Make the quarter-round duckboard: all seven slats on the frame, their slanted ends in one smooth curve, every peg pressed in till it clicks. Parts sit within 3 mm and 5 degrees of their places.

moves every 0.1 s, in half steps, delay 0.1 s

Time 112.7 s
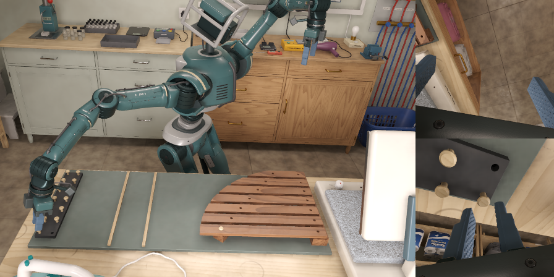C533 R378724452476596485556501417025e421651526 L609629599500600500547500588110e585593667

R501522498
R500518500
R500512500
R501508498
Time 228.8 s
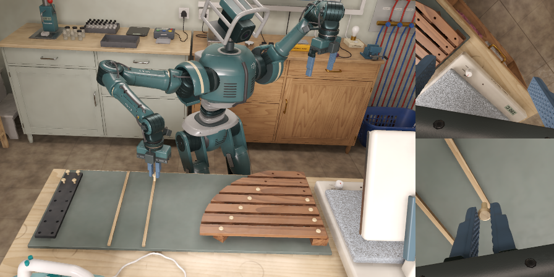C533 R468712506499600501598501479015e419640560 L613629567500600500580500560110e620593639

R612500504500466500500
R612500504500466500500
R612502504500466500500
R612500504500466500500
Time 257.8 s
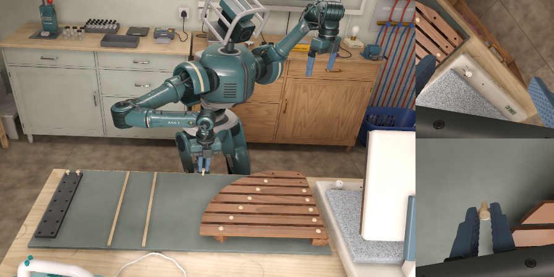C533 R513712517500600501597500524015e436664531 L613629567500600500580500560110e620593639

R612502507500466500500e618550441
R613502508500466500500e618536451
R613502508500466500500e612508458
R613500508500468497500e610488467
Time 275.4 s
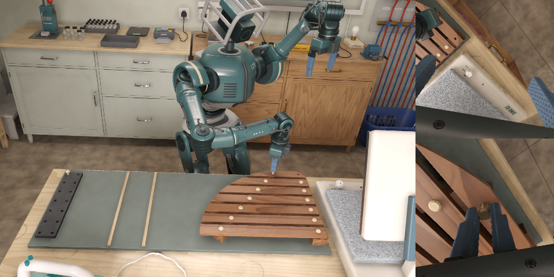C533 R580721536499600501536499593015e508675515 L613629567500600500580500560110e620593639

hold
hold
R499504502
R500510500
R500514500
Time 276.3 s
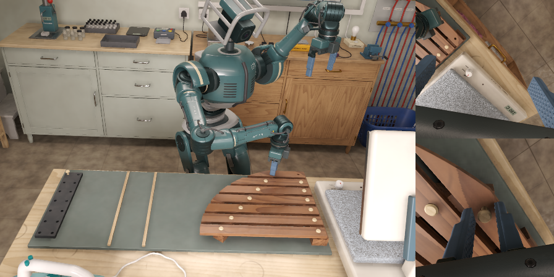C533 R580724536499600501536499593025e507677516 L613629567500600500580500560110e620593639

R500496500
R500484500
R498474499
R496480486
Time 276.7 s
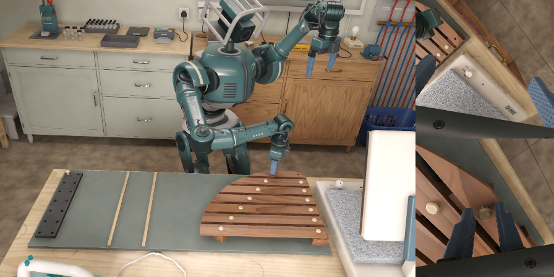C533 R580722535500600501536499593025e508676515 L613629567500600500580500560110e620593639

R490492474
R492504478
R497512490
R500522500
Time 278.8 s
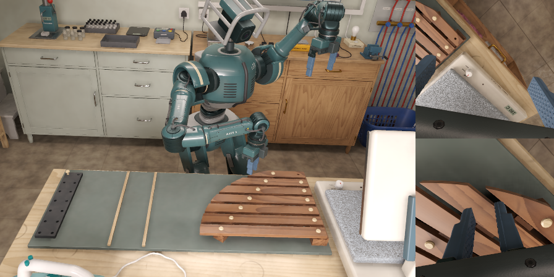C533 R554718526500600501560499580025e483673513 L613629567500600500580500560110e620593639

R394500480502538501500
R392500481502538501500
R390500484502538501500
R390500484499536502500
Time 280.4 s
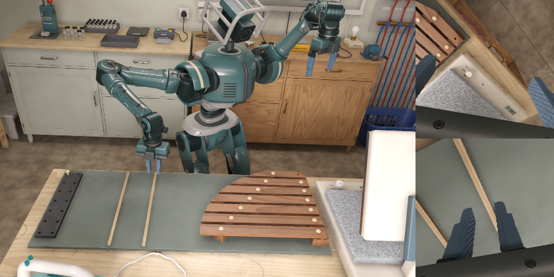C533 R460717517500600501598500482025e415642571 L613629567500600500580500560110e620593639

R389500504499538502500e496486563
R389500504499538502500e498492554
R390500507500536500500e500494546
R391500508502536501500e500494538
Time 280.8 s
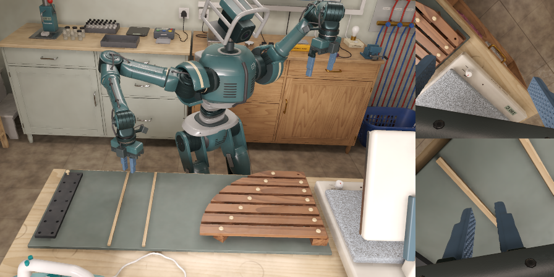C533 R437717519500600501590500456025e414639585 L613629567500600500580500560110e620593639

R392502511502536501500e500498528
R390502513500536503500e500502523
R390504513499538502500
R392510514499538502500
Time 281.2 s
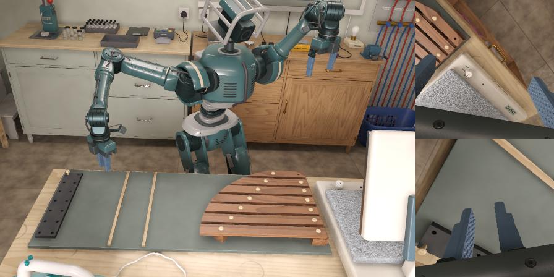C533 R413717521499600501574501433025e414638592 L613629567500600500580500560110e620593639

R392516517500536500500
R394522518502534501500
R401526516500532503500
R416526516499528502500
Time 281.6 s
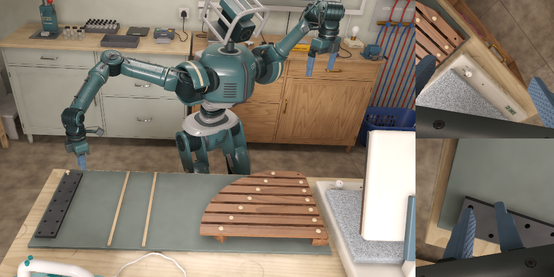C533 R391721525500600502554501416025e413641592 L613629567500600500580500560110e620593639

R434522512499522502500
R454516510500516500500
R472512506502510501500
R486506502
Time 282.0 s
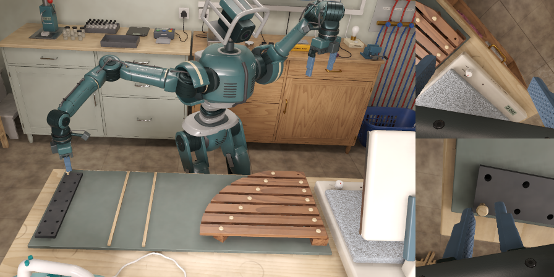C533 R378725527500600501541501409025e412645590 L613629567500600500580500560110e620593639

R494502501499502502500
hold
hold
hold
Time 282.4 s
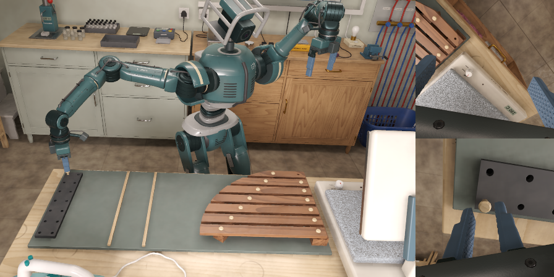C533 R377725528499600501540501408025e412646589 L613629568500600500580500560110e620593639

R500508500
R500516500
R500520497
R500518497
R500512500
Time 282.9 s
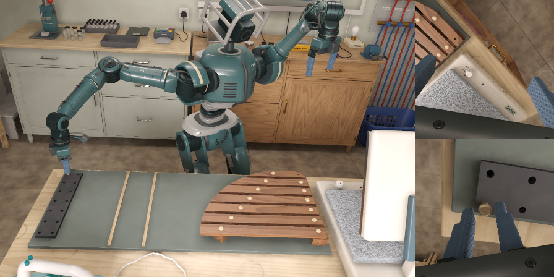C533 R377728528499600501540501408025e412647589 L613629567500600500580500560110e620593639

R499506502
hold
hold
R501500498500500500475
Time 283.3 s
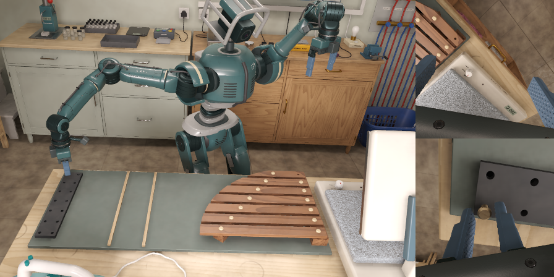C533 R376730528499600501540501408025e412648588 L613629567500600500580500560110e620593639

hold
R500500500
hold
hold
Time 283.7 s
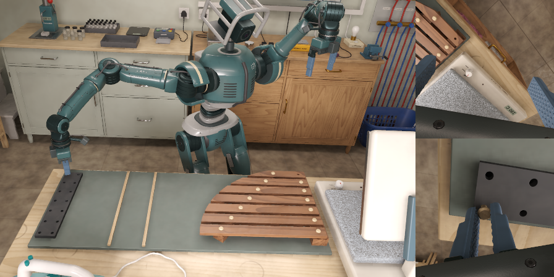C533 R377730527499600501540501408015e412648588 L613629567500600500580500560110e620593639

hold
R500488500
R500474500
R500464500
R503460500
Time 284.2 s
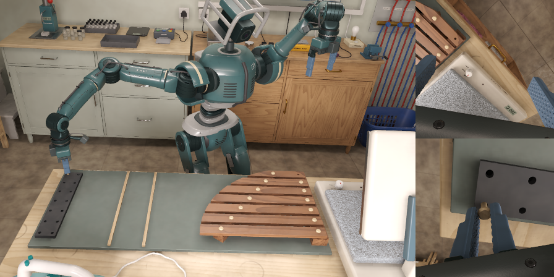C533 R376727528499600501540501408015e412647589 L613629567500600500580500560110e620593639

R518452496501494498500
R540444491500488500500
R570448486500480500500
R593460482500472500500
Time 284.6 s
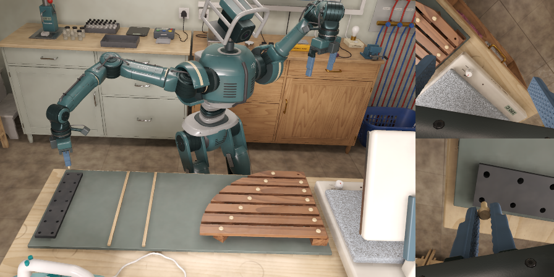C533 R381717527499600501544501410015e413641591 L613629567500600500580500560110e620593639

R607478480501468498500
R610490480501468498500
R612498481501466498500
R613500482500466497500e500500490
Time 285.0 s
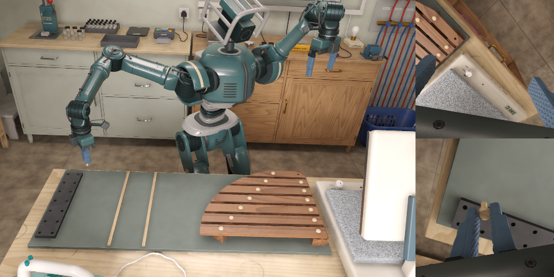C533 R402711523499600501562502422015e415636594 L613629567500600500580500560110e620593639

R612500484498466499500e499504482
R612500487500468500500e499502476
R611500488500468500500
R613500490501466498500
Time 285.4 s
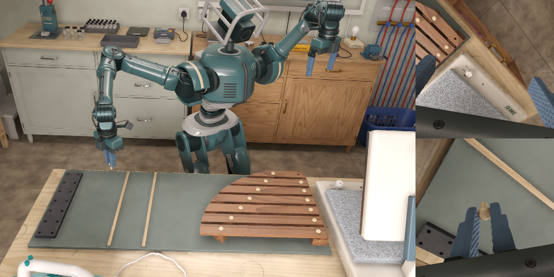C533 R426711519499600501579502439015e415635590 L613629567500600500580500560110e620593639

R613500490501466498500
R613500492501466498500
R612500494498466499500
R613500495498466499500e506526431
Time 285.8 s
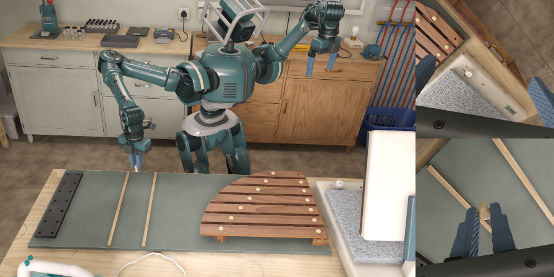C533 R450712517499600501592502461015e415637580 L613629567500600500580500560110e620593639

R614500498501466498500e510536419
R614500498501466498500e517544411
R612500500500466500500
R613500502500468500500
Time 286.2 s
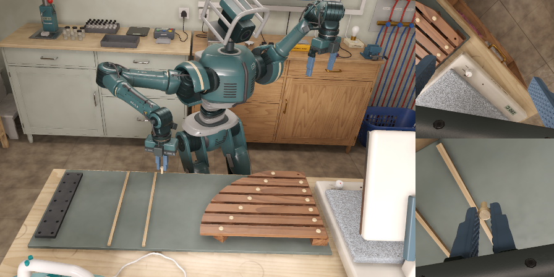C533 R474712516499600501599501485015e417643563 L613629567500600500580500560110e620593639

R613500505500468500500
R613500505500466500500
R613502505501466498500
R612502507501466498500
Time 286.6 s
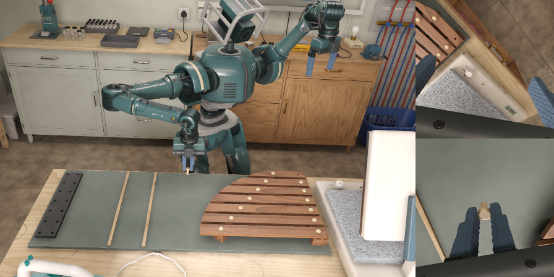C533 R498712517499600501600501509015e427656541 L613629567500600500580500560110e620593639

R612500510498466499500
R614500511498466499500e607552429
R614500514500466500500e615540438
R613502515500466500500e619532449
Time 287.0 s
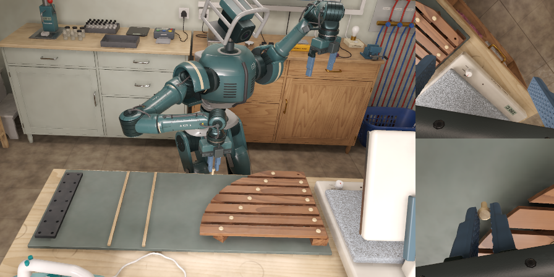C533 R522712519499600501594500534015e448669523 L613629567500600500580500560110e620593639

R613502518501466498500e618522461
R613500518500466497500e613504470
R613500518498466499500e613492477
R612500520498466499500e612492487
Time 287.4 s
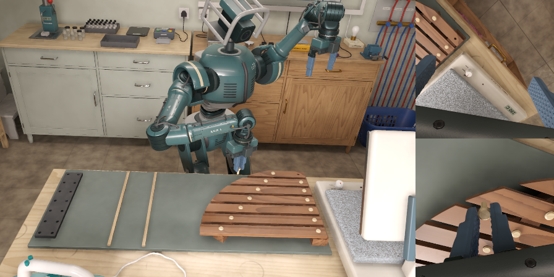C533 R546712522499600501583500556015e473673514 L613629567500600500580500560110e620593639

R611502524501468498500e609484494
R611504524501468498500e606480502
R611506524500466497500
R610508526500466497500
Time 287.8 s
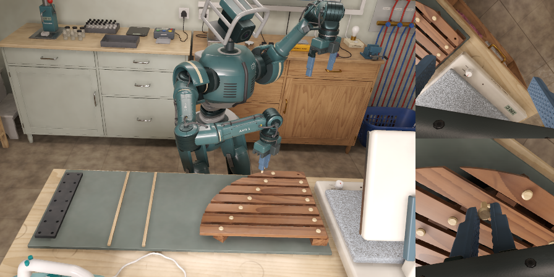C533 R570713527499600501567500574015e497670512 L613629567500600500580500560110e620593639

R609514527498468499500
R603518528498470499500
R590518525501474498500
R574516520501478498500
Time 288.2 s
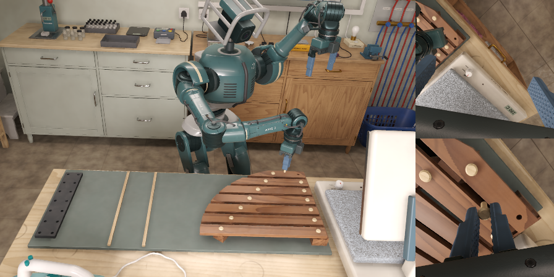C533 R593715533499600501547500588015e520670518 L613629567500600500580500560110e620593639

R550512514500484497500
R531508509500490497500
R515504504
R507502501
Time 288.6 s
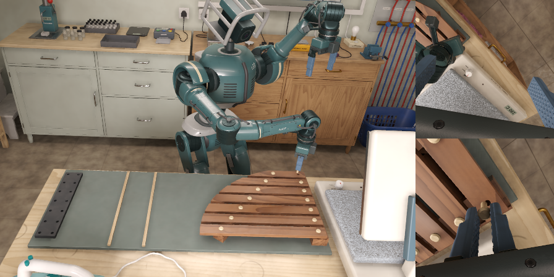C533 R604718536500600501536499593015e530670524 L613629567500600500580500560110e620593639

hold
hold
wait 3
R500504500
R499510502
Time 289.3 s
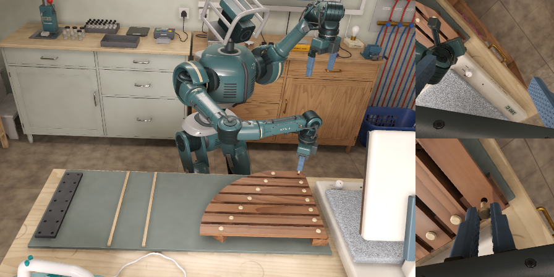C533 R605718536500600501536499593015e531670524 L613629567500600500580500560110e620593639

R499512502
R500512500
R502512501
R502510501
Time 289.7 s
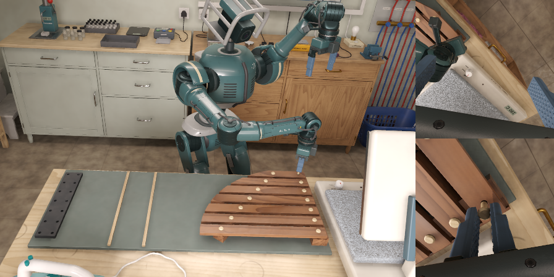C533 R605720536500600501536499593015e531671524 L613629567500600500580500560110e620593639

R500506500
hold
hold
hold
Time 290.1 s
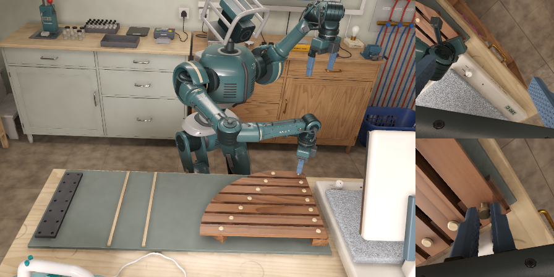C533 R605722536500600501536499593015e531672525 L613629567500600500580500560110e620593639

R500506500
R500510500
R500512500e500500500
R500512500499500502510e502498501
R500510500
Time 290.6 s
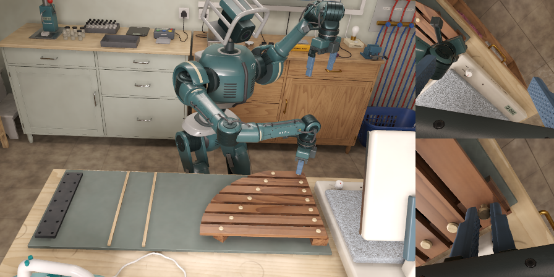C533 R605723536500600501536499593015e531672525 L613629567500600500580500560110e620593639

hold
hold
R500496500
R500484500
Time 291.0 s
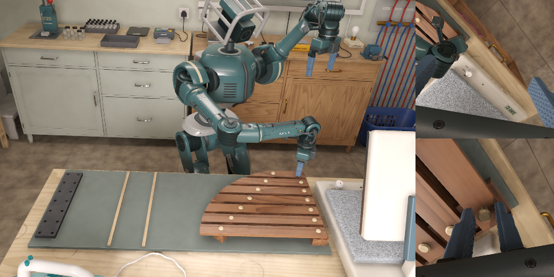C533 R605725536499600501536500593025e531672525 L613629567500600500580500560110e620593639

R500474497
R494480485
R489494476
R491504480
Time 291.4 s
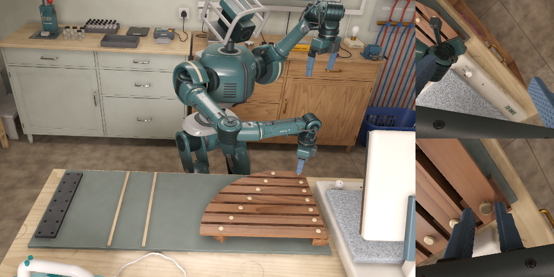C533 R605721535499600501536500593025e531671524 L613629568500600500580500560110e620593639

R496510492
R500520497
R500530500
R500536500
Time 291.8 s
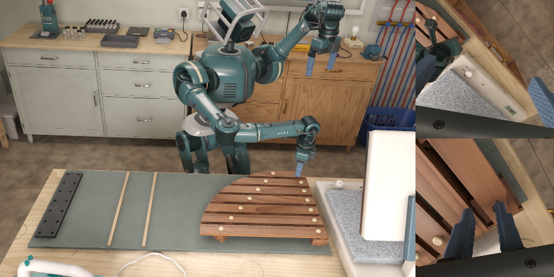C533 R604723533500600501536499593025e529672523 L613629568500600500580500560110e620593639

R500538500
R500534500
hold
R500532500500500503500
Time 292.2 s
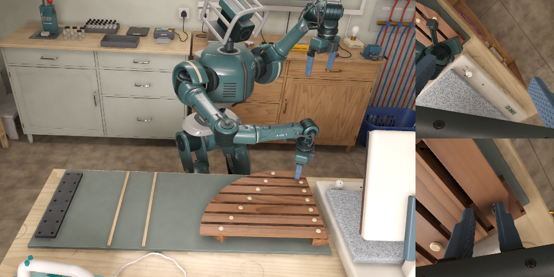C533 R604725533501600501536499593024e529673524 L612629568500600500580500560110e620593639

hold
hold
R500508500
R497484500
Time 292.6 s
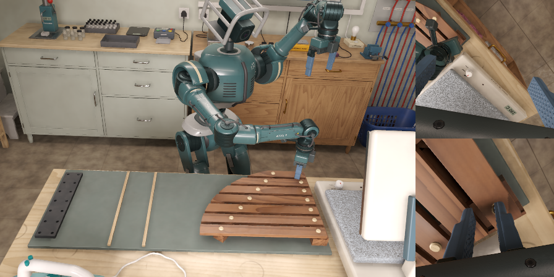C533 R604725533501600502535498594024e529673524 L613629568500600500580500560110e620593639

R488456499497504500500
R472434496498510499500e478466480
R442436493500518500500e449468468
R417448486499526502500
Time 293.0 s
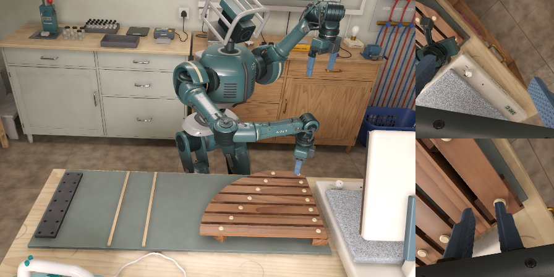C533 R601717532500600501538499592025e527670521 L613629568500600500580500560110e620593639

R401466483500530500500
R396482484502532501500
R391494483502534501500
R390500484502536501500
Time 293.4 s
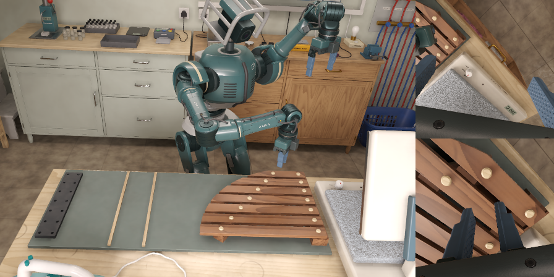C533 R582709529500600501557499582025e509668514 L613629567500600500580500560110e620593639

R390500484500536503500
R390500484500534503500
R389502486502534501500
R390502487502534501500
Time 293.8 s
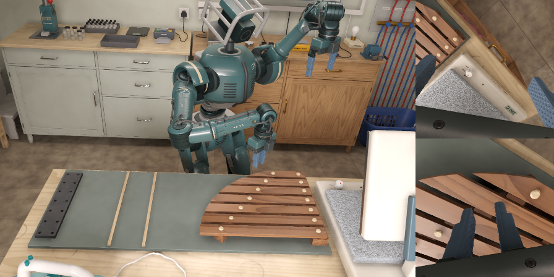C533 R559709525500600501576500565025e486669512 L613629567500600500580500560110e620593639

R390502487502534501500
R392500488502534501500e386482532
R390500487499536502500e385474542
R392500488499536502500
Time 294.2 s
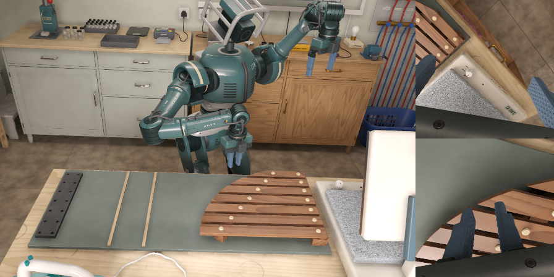C533 R535709523500600501590500545025e461667516 L613629567500600500580500560110e620593639

R392502488502534501500
R392500488502534501500
R391500490500534500500
R392500491500534500500
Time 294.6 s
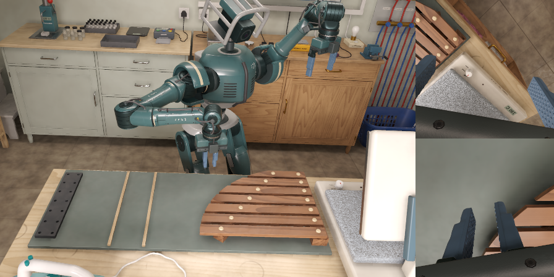C533 R512709520500600501598500520025e438661530 L613629567500600500580500560110e620593639

R392498491500534500500
R392500491500534503500e435462599
R391500493500534503500e446468600
R397500492500534500500
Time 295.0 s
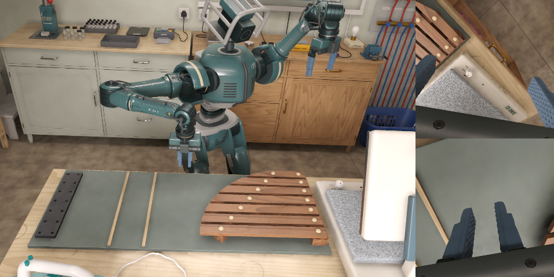C533 R489709519499600501600501495025e421652551 L613629567500600500580500560110e620593639

R413500495500528500500
R431500497499522502500
R451500497499514502500
R470500499500510500500
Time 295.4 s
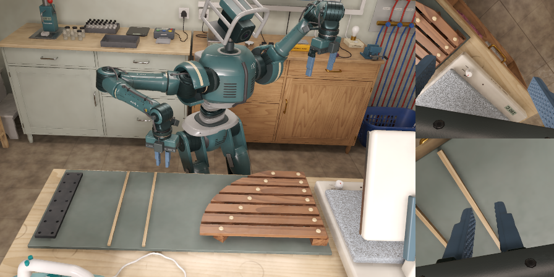C533 R470708518499600501597501474025e415647568 L613629568500600500580500560110e620593639

R486500499
R494500498
hold
hold
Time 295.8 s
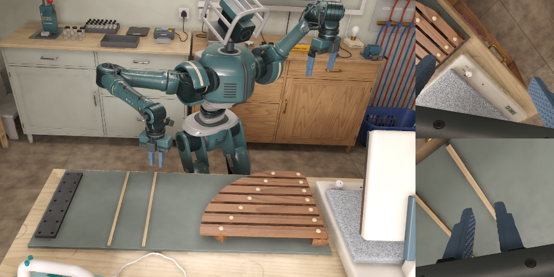C533 R466708517500600501595501470025e414646571 L613629567500600500580500560110e620593639

hold
R500500500
hold
hold
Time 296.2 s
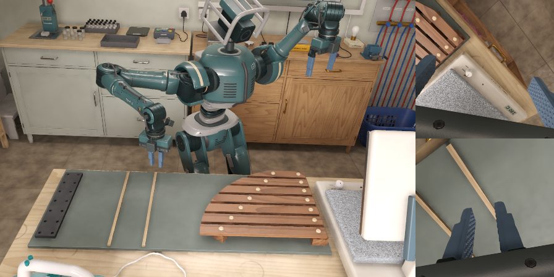C533 R466708517499600501595501470025e414646571 L613629567500600500580500560110e620593639

hold
hold
hold
hold
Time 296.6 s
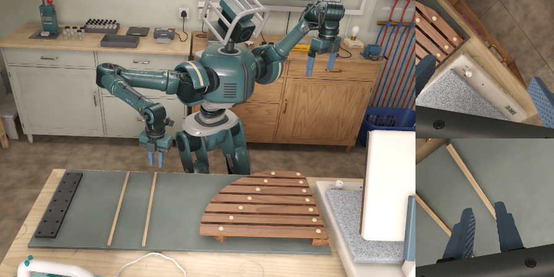C533 R466708517499600501595501470025e414646571 L613629567500600500580500560110e620593639

done
